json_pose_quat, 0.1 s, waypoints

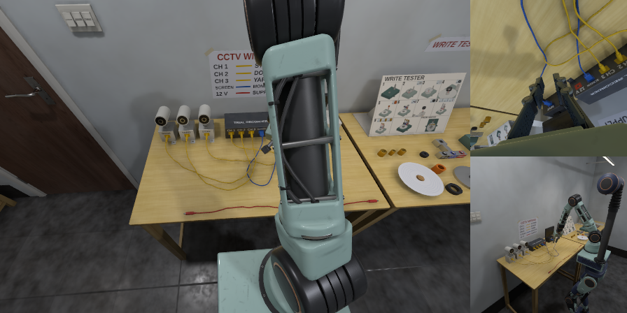R 515 -99 127, 36 -22 -90, 55 84 1, 24. Base. Camera -5 130 739, 62 -4 -79, -7 -100 0
{"arm": {"position": [0.515, -0.099, 0.127], "rotation": [0.212, 0.280, 0.935, -0.056], "gripper": 0.024}, "base": [0.000, 0.000, 0.000]}

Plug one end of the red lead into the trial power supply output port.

{"arm": {"position": [0.481, -0.151, 0.127], "rotation": [0.206, 0.347, 0.912, -0.077]}}
